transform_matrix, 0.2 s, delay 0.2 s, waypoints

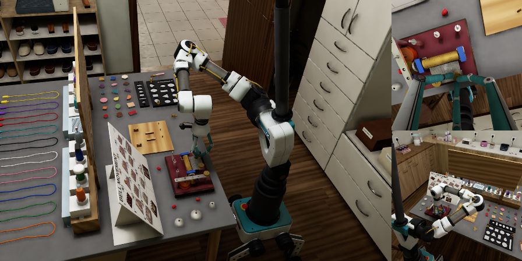R 392 -72 74, 1 1 -100, -72 -70 -1, 9, tips 0 -15 199, 1 5 194, -12 7 199. Base. Camera 758 982 1228, -23 -71 -67, -96 26 6
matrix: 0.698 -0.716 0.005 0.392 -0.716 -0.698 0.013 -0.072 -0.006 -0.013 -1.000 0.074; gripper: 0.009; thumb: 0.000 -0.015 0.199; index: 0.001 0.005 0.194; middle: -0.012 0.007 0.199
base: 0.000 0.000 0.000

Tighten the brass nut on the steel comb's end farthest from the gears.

matrix: 0.698 -0.716 0.009 0.392 -0.716 -0.698 0.010 -0.072 -0.001 -0.014 -1.000 0.076; gripper: 0.000; thumb: 0.000 -0.005 0.196; index: 0.000 0.000 0.194; middle: 0.000 -0.001 0.194
